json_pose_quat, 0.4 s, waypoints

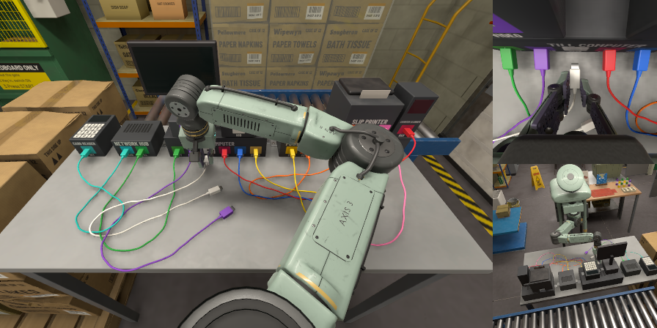R 707 125 47, 26 0 -97, 0 -100 0, 16. Base. Head 0 45. Camera 237 0 496, 71 0 -71, 0 -100 0
{"arm": {"position": [0.707, 0.125, 0.047], "rotation": [0.002, -0.991, -0.002, -0.131], "gripper": 0.016}, "base": [0.000, 0.000, 0.000], "head": [0.000, 0.785]}

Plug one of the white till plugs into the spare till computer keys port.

{"arm": {"position": [0.719, 0.125, 0.050], "gripper": 0.000}}
